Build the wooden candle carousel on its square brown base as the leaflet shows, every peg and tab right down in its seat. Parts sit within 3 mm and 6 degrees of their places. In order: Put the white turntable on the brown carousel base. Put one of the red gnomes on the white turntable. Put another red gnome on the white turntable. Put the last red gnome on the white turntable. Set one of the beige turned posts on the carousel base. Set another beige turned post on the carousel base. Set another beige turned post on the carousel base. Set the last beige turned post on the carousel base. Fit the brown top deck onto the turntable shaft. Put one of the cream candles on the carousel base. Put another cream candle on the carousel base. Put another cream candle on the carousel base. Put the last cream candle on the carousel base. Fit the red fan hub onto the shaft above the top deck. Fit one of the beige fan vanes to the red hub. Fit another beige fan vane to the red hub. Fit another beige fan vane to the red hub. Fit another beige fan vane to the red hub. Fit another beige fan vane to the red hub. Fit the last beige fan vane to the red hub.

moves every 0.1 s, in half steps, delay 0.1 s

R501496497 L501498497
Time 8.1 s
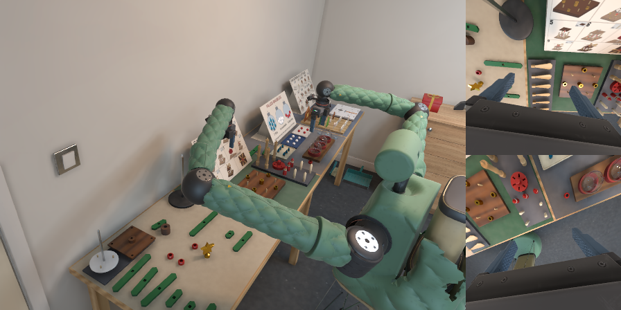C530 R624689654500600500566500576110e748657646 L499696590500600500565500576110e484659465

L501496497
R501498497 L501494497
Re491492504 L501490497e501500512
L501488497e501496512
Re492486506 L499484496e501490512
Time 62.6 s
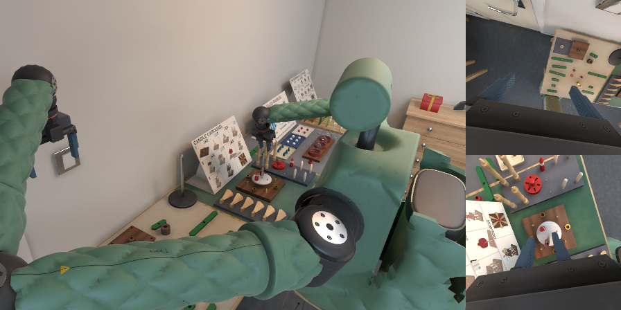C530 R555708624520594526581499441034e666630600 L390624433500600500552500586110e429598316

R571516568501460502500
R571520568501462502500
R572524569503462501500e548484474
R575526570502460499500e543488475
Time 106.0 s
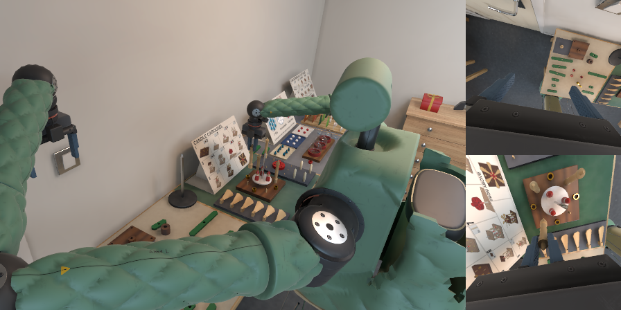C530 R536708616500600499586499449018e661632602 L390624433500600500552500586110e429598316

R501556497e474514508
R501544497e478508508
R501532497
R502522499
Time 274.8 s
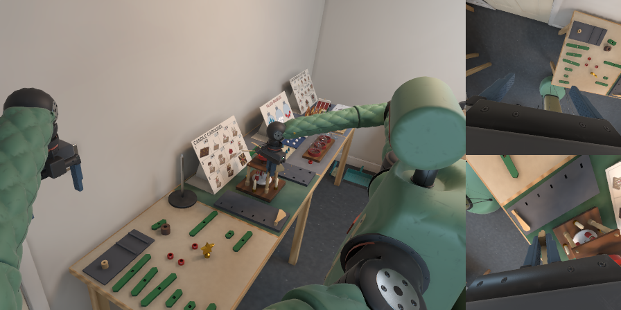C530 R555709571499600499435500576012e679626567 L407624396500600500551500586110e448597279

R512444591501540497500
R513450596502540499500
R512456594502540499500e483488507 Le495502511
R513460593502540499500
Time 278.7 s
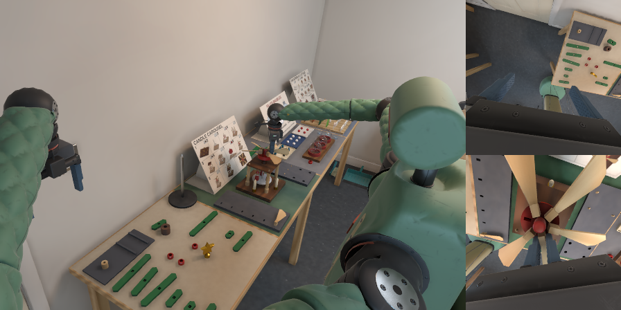C530 R561711618500600494503506600012e673626569 L407624396500600500551500586110e448598279

hold
hold
R502498496499500498510
R501498497499500498504
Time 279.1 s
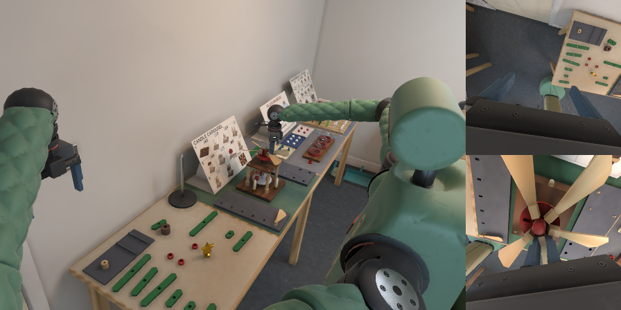C530 R561712618500600494503506600012e673626569 L407624396500600500551500586110e448598279

hold
hold
hold
R502494496
hold
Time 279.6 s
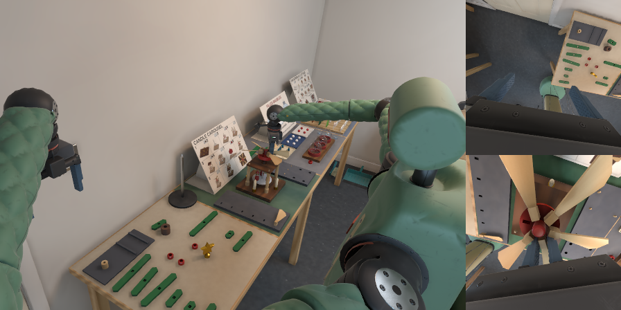C530 R561713618501600493503507600016e673626570 L407624397500600500551500586110e448598279

hold
hold
R501478497
R501456497
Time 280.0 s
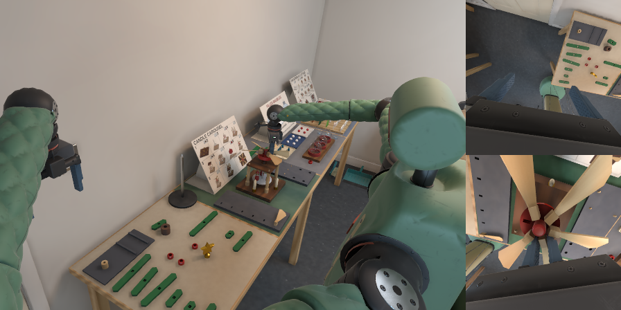C530 R561712618501600493503507600016e673626570 L407624396500600500551500586110e448598279

R501440494e493488505
R502436492503498501509e494488502
R502444474503490501500e500492500
R503452454501480502500e508498497
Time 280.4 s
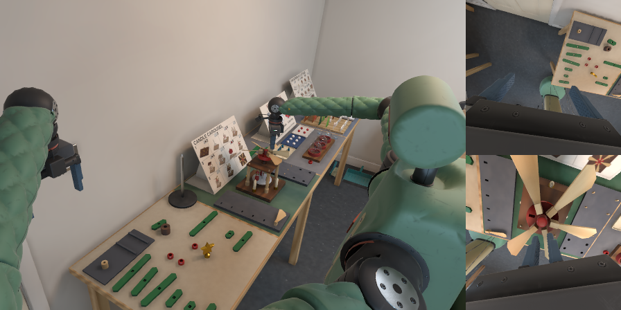C530 R561701618500600494502506600025e675624569 L407624396500600500551500586110e448597279

R505470433501470502500e514502495
R506486418501464502500e515504494
R506502406501462502500e515504494
R505510402501462502500
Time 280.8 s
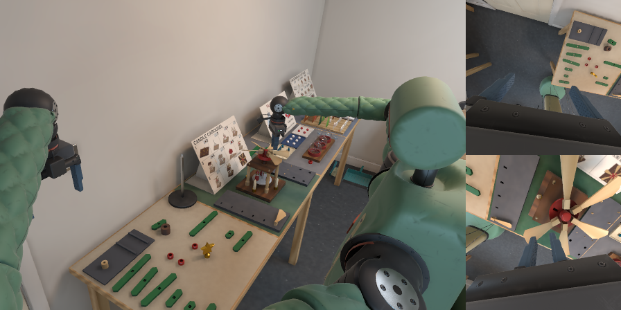C530 R562697603500600495480505598025e681624566 L407624396500600500551500586110e448597279

R505520399501462502500
R507526401499462503500
R507534401499460503500
R504538397499460503500
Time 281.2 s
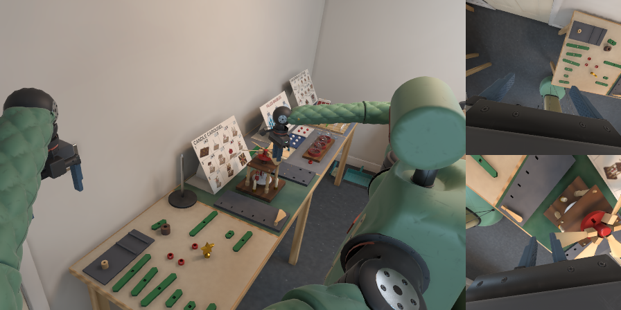C530 R563702583500600496454503589025e686625564 L407624396500600500551500586110e447597279

R505546399499462503500
R507550401501462504500
R507558401501462504500
R507562408499466503500
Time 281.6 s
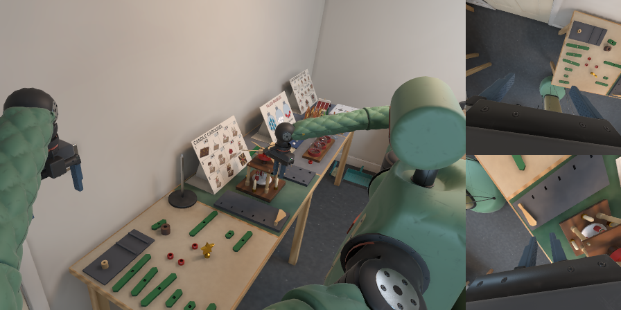C530 R564714561498600497429501570025e688627563 L407624396500600500551500586110e447597279

R505568416498468501500
R504572424499470503500
R503572437499474503500e458508520
R504572449499480503500e455508519
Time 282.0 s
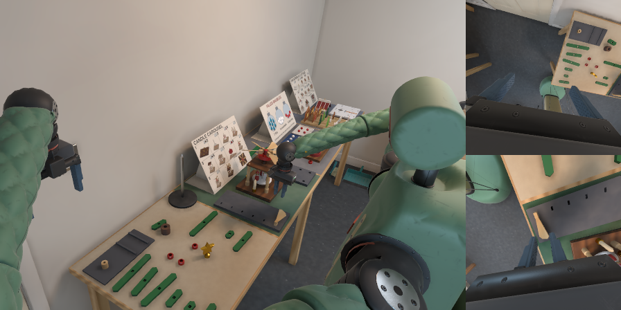C530 R565727547498600496416500555025e684629565 L407624396500600500551500586110e447597280

R502566467498488501500
R504566478500494500500
R502554489
R501546494
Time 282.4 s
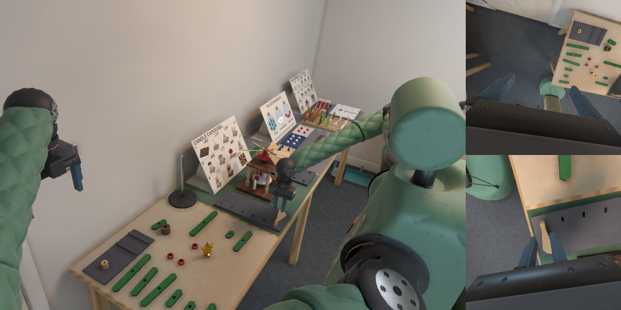C530 R565742540498600496412500548025e678630567 L407624396500600500551500586110e447597280

R501534497
R501522497
R503512498
hold
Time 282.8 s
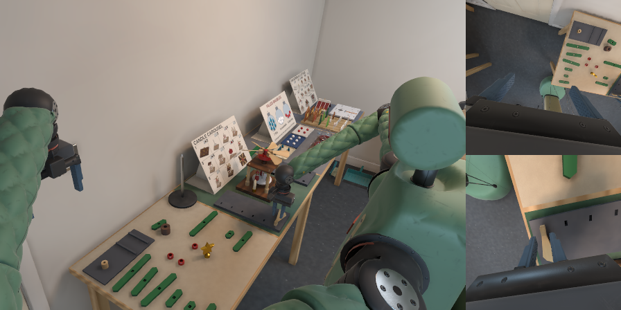C530 R565749540498600496412500548025e674632569 L407624396500600500551500586110e447597279

hold
hold
hold
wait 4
R501514497
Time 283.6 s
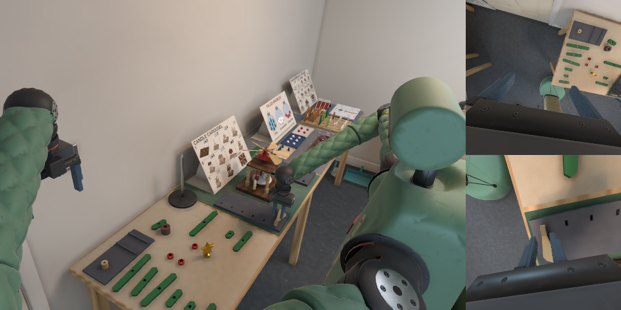C530 R565749540498600496412500548025e674632569 L407624396500600500551500586110e447597279

R498532497
R499540498
R501534497e462504512
R502528499e468502510
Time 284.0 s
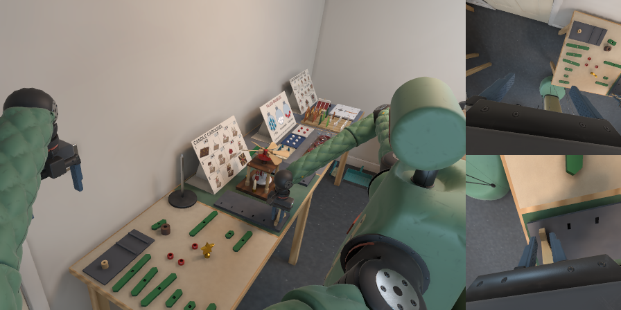C530 R565756540498600496412500548025e671634570 L407624396500600500551500586110e447597279

R502520499e476506507
R502510496
hold
hold
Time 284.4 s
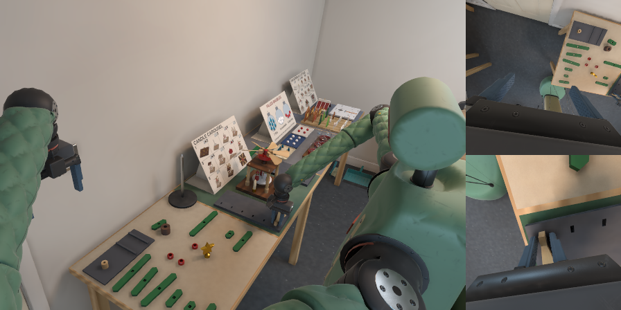C530 R565760540498600496412500548025e668635571 L407624396500600500551500586110e447597279

R502498499500500500475
hold
hold
R501496497
hold
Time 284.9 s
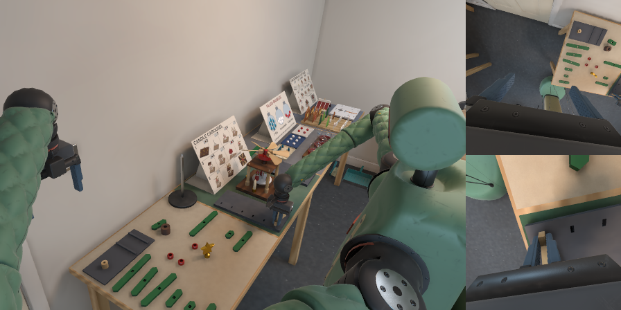C530 R565760540498600496412500548013e668635571 L407624396500600500551500586110e447598279

R501494497502500499500
R501492497503500498500
R501488497
R501484497
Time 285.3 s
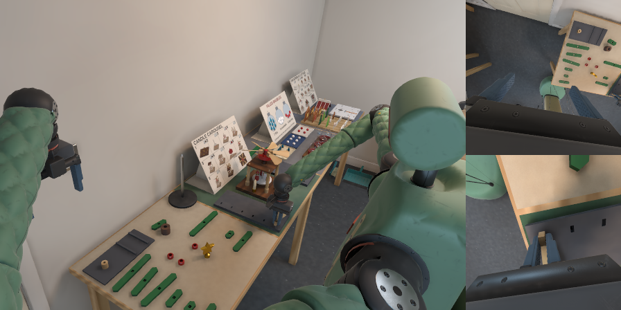C530 R565759540499600497412500548012e667635571 L407624396500600500551500586110e447598279

R501480497502500499500
R502480499
R500482500
R500486500
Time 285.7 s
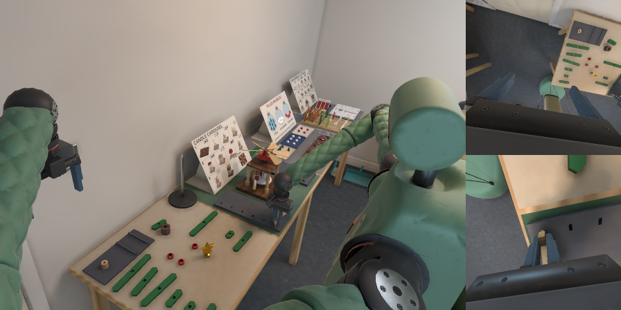C530 R565756540499600498412501548012e669634570 L407624396500600500551500586110e447597279

R501490497
hold
hold
hold
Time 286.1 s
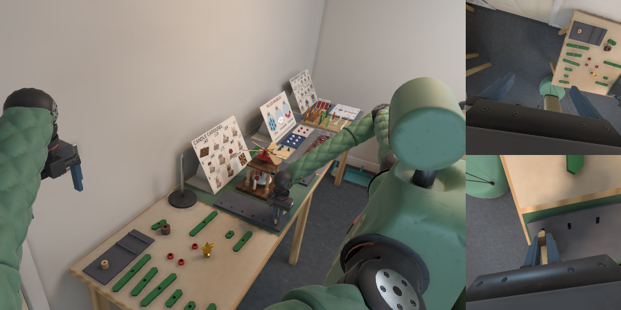C530 R565755540500600498412501548012e669634570 L407624396500600500551500586110e447598279

R502474499
R500452500501498502500
R500440507501488502500
R499444516500476500500
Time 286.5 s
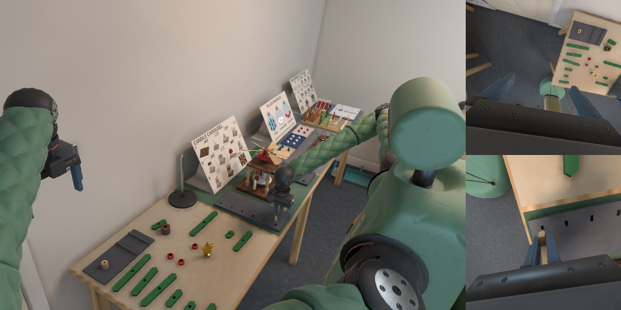C530 R565749541499600498412500547012e672633570 L407624397500600500551500586110e447597279

R496450522500468500500
R494458523500462500500
R495462525502460499500
R497464527502460499500
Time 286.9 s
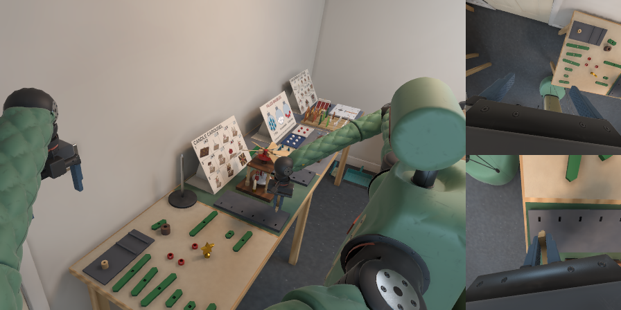C530 R564739545499600498403500524012e676631568 L407624396500600500551500586110e447598279

R497464527500462500500
R497462527501462502500
R495462528501460502500
R495464528502460499500
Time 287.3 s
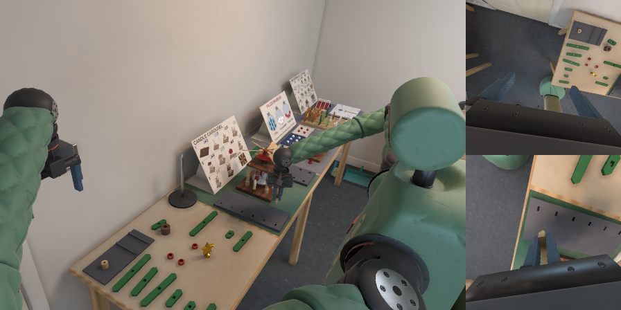C530 R563732551499600498400499496012e679629567 L407624396500600500551500586110e447598279

R495464528502460499500
R495464528501460502500
R496466529501462502500
R494464531500460500500
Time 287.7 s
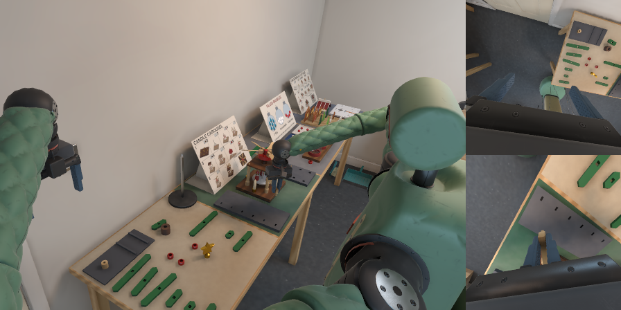C530 R562726558500600499405499468012e681628566 L407624397500600500551500586110e447598280

R494464531502460499500
R495466528503462501500
R494466531501462502500
R496466529500460500500
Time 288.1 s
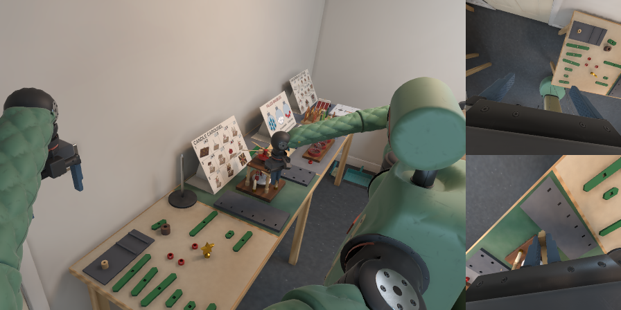C530 R560719564500600499418500443012e682628566 L407624397500600500551500586110e447598279

R495466528500460500500e485490506 Le494504512
R493466529501460502500
R493466532501460502500
R496468529500460500500
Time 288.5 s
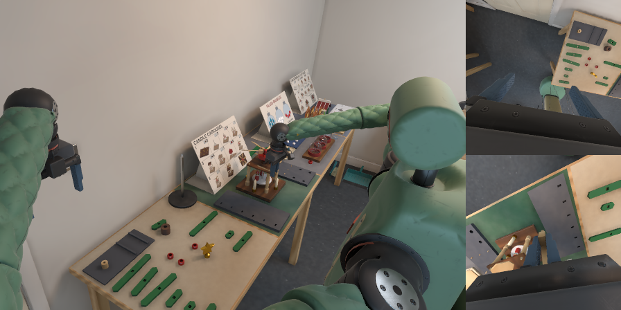C530 R559713571499600499438499422012e682626566 L407624397500600500551500586110e447598280

R494468531500460500500
R494466531501460502500
R494468531501462502500
R496468529500462500500
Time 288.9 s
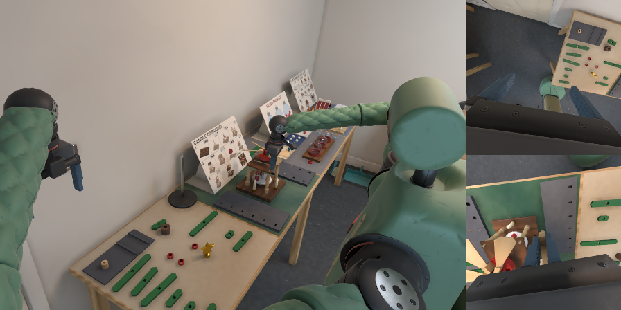C530 R558707578499600499463499407012e682626566 L407624397500600500551500586110e447598279

R495470528500460500500
R493470529500460500500
R493470529501460502500
R494470531501460502500
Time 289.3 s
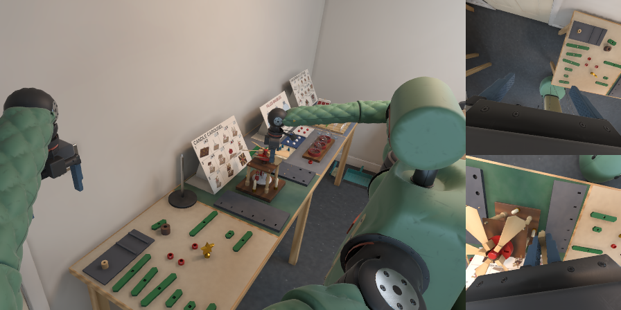C530 R556701585499600498490498400012e681625566 L407624396500600500551500586110e447598279

R496470529501460502500
R496470529500460500500
R496472529500462500500
R494474531500460500500e474488511 Le495502511
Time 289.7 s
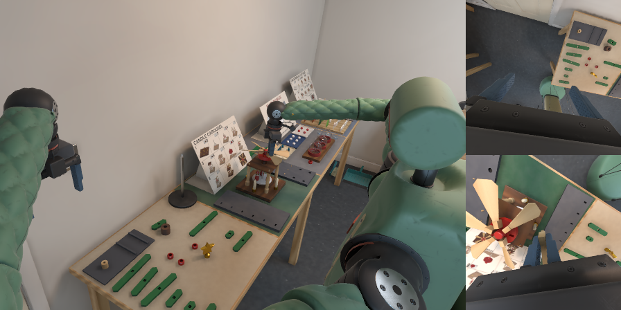C530 R555696591499600498519498402012e680624567 L407624396500600500551500586110e447598279

R494476531500460500500
R494474531500460500500
R497478527500462500500
R495478528501460502500
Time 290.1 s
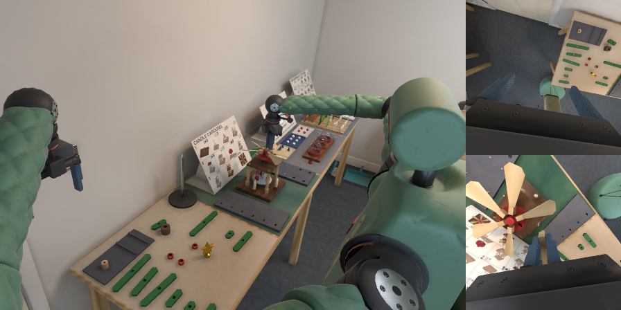C530 R554692598500600497546498411012e677623568 L407624396500600500551500586110e447598279

R497480527501462502500
R497482527500462500500
R496486522500464500500
R495488521500468500500
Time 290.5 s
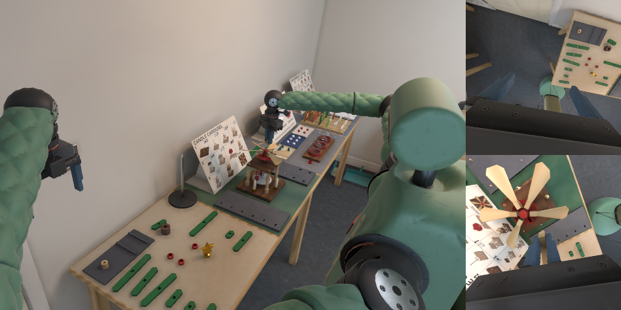C530 R553689604500600497569498427012e675622569 L407624396500600500551500586110e447598279

R495492518500472500500
R497494514502476499500
R500498510502480499500
R500500510500484500500
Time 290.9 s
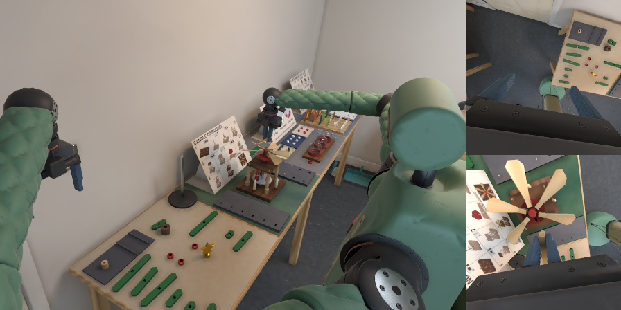C530 R552688608501600497581498442012e673622570 L407624397500600500551500586110e447598279

R500510510500488500500
R500522510
R501534504
R500540500e477498506
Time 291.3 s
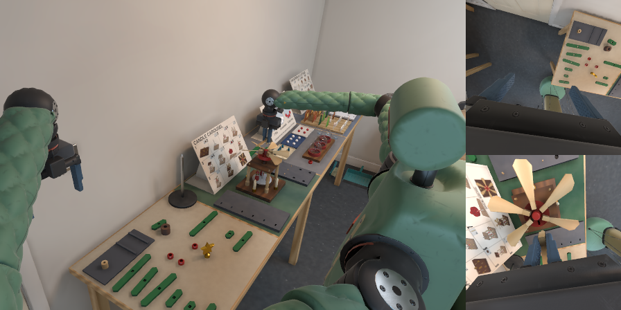C530 R552692611501600497585498448012e671622570 L407624396500600500551500586110e447598279

R501536497
R499524496
hold
R501500497
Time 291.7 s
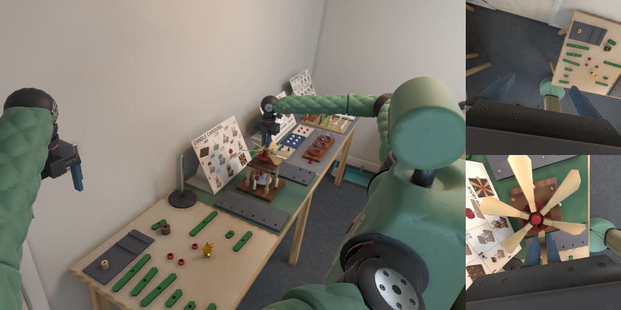C530 R552699611501600497585498448012e670622570 L407624397500600500551500586110e447598279

hold
hold
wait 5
R497504499502500506500
R492514503502500510500
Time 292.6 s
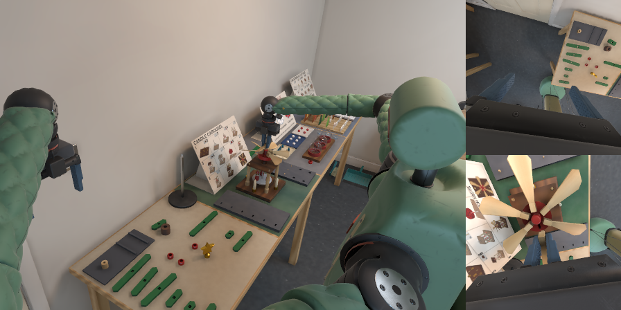C530 R552699611501600497585498447012e670622570 L407624396500600500551500586110e447598279

R492522503501500509500
R494524502502500506500
R497524499
R501522497
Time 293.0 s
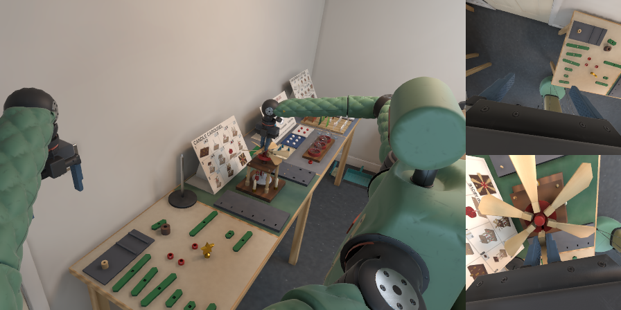C530 R550704612495600498585503448012e670623570 L407624396500600500551500586110e447598279

R501518497
R501514497
R501510497
R502510496
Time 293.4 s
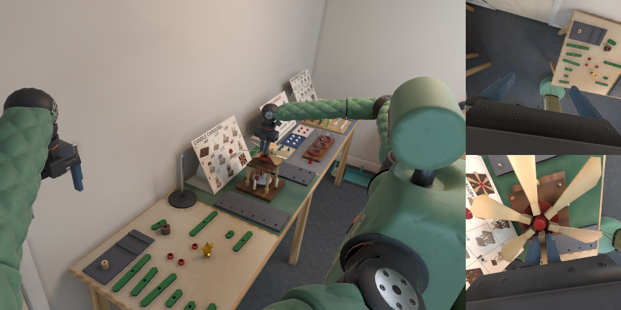C530 R550708612495600499585504447012e670624571 L407624396500600500551500586110e447598279

R499510496502500499500
R499510496503500498500
R498506497505500497500
R501504497505500497500
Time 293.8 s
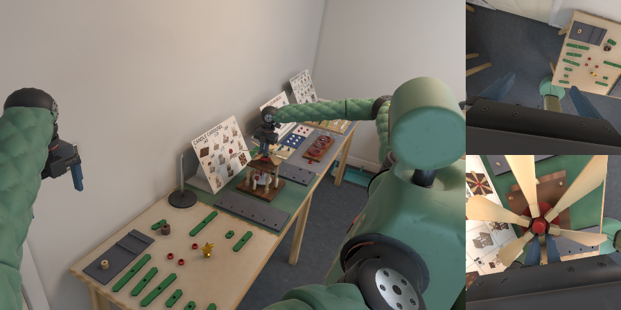C530 R550711612496600500585504448012e669625571 L407624396500600500551500586110e448598279

R501500497
R501498497
hold
hold
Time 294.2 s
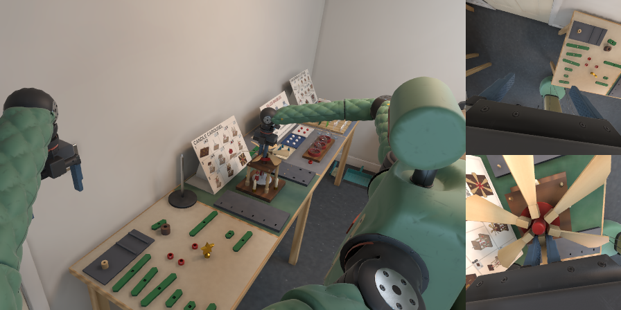C530 R549712612497600502585503448012e668625571 L407624396500600500551500586110e447598279

R501494497
R501492497500500500510
R501492497500500500504
hold
hold
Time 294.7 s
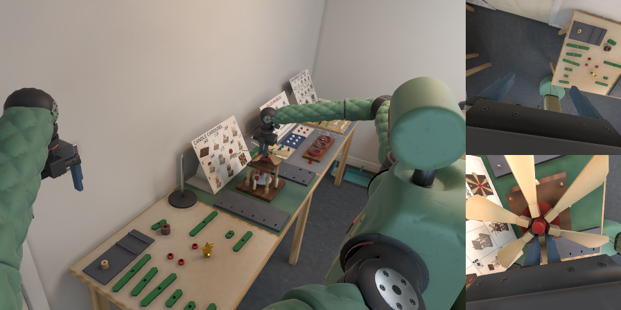C530 R549712612497600502585503448015e668625571 L407624397500600500551500586110e447598279

hold
hold
hold
R501478497
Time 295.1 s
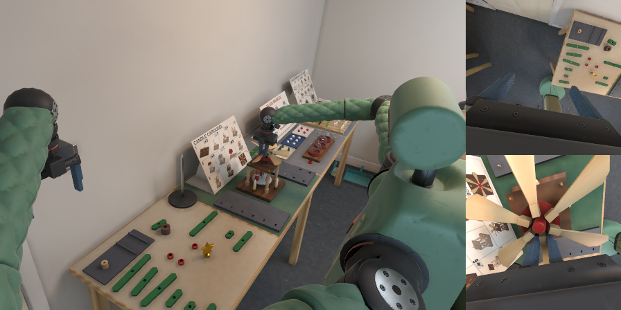C530 R549712612497600502585503448016e668625571 L407624396500600500551500586110e447598279

R502458496
R501446494
R500444493500500500540
R491440484500500500540
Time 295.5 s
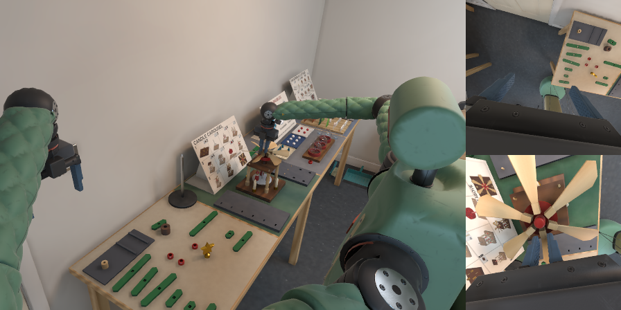C530 R550705612497600502585503448016e669624571 L407624396500600500551500586110e448598279

R485436471500500500540e481484504
R479436463500498500523
R477432460
R482446464
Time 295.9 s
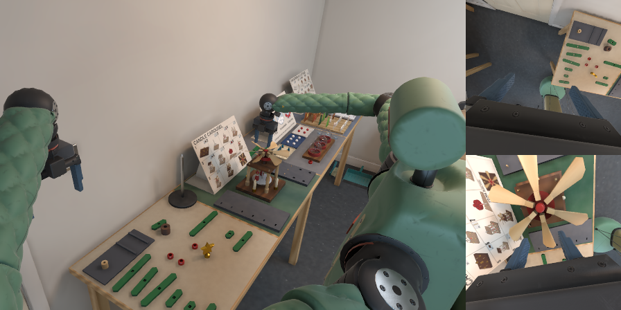C530 R546692606497600502585504448060e670622570 L407624396500600500551500586110e447598279

R486460473
R494480485
hold
hold
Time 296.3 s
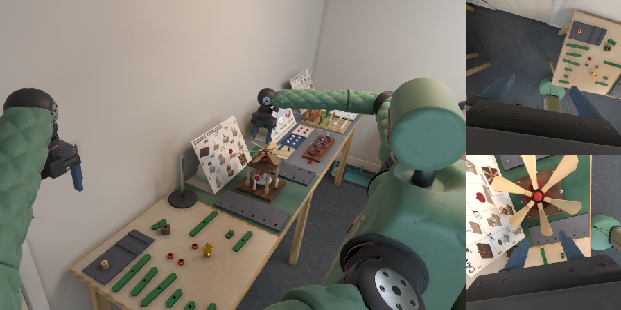C530 R544686602497600502585503448060e669620571 L407624396500600500551500586110e447598279

hold
hold
hold
hold
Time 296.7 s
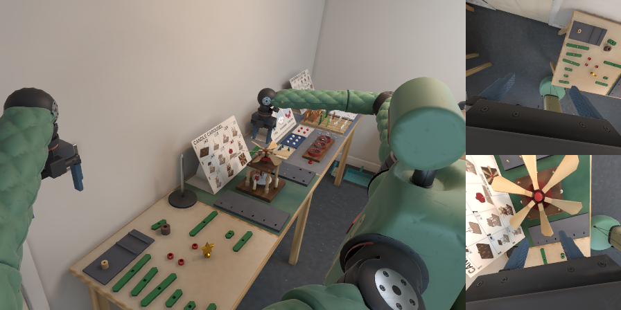C530 R544686602497600502585503448060e669620571 L407624396500600500551500586110e447598279

hold
hold
hold
hold
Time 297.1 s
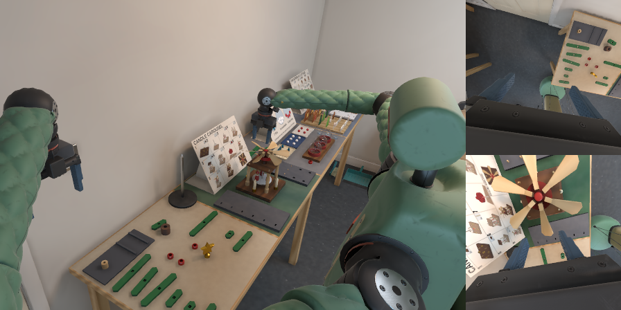C530 R544686602497600502585503448060e669620571 L407624396500600500551500586110e447598279

done
